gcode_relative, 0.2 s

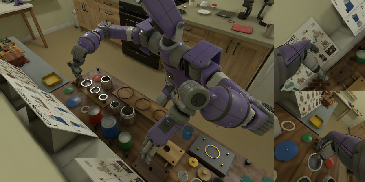R 482 -388 136, -7 16 -99, 24 -96 -17, 14, tips 15 32 125, 24 62 126, 6 61 125, -10 40 66. L 459 341 304, 0 0 -100, -100 0 0, 96, tips 15 12 123, 21 -106 124, 4 -106 125, -13 -107 122. Base. Camera 677 525 832, -42 -58 -70, -81 59 0

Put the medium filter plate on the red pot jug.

T1 G91 G1 X-4.1 Y-46.5 Z-5.3 A-4.7 B-1.8 C-1.0 S14.1
